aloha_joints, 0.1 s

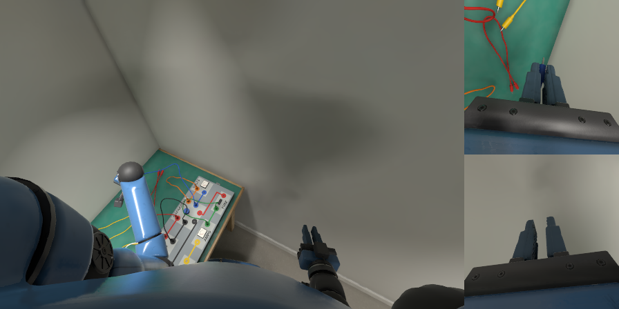R joints 0 -62 144 -1 -21 1, 284 -215 274, 87 0 -49, 0 100 0, 18. L joints 33 -5 116 -21 -89 -47, 368 497 189, 10 49 -86, 16 85 50, 10. Torso joints 824. Base. Camera 101 12 919, 57 9 -82, 16 -99 0
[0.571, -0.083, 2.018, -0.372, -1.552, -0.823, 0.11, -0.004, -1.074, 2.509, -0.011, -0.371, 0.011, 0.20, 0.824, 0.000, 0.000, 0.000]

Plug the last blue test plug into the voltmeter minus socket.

[0.547, -0.146, 2.103, -0.384, -1.543, -0.653, 0.00, -0.004, -1.074, 2.509, -0.011, -0.371, 0.012, 0.20, 0.824, 0.000, 0.000, 0.000]
